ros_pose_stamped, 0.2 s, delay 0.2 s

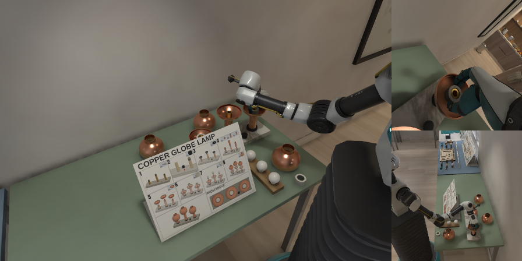R 429 -517 155, 0 1 -100, -33 -94 -1, 47, tips 16 14 124, 24 77 125, 6 77 125, -10 42 58, -22 40 53. Base. Camera 314 513 857, 30 -71 -64, -94 -35 -5
pose: {position: {x: 0.4287, y: -0.5170, z: 0.1549}, orientation: {x: -0.986, y: 0.168, z: 0.000, w: 0.003}}
gripper: {position: 0.0473}
thumb: {thumb_x: 0.0159, thumb_y: 0.0143, thumb_z: 0.1242}
index: {index_x: 0.0237, index_y: 0.0766, index_z: 0.1251}
middle: {middle_x: 0.0056, middle_y: 0.0766, middle_z: 0.1253}
ring: {ring_x: -0.0100, ring_y: 0.0422, ring_z: 0.0576}
little: {little_x: -0.0219, little_y: 0.0405, little_z: 0.0529}
base: {forward: 0.0000, left: 0.0000, turn_left: 0.000}

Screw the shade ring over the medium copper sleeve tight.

pose: {position: {x: 0.4284, y: -0.5170, z: 0.1560}, orientation: {x: -0.943, y: -0.332, z: 0.001, w: 0.001}}
gripper: {position: 0.0475}
thumb: {thumb_x: 0.0150, thumb_y: 0.0151, thumb_z: 0.1242}
index: {index_x: 0.0237, index_y: 0.0780, index_z: 0.1251}
middle: {middle_x: 0.0061, middle_y: 0.0784, middle_z: 0.1253}
ring: {ring_x: -0.0099, ring_y: 0.0410, ring_z: 0.0644}
little: {little_x: -0.0209, little_y: 0.0392, little_z: 0.0576}
base: {forward: -0.0001, left: 0.0001, turn_left: 0.000}
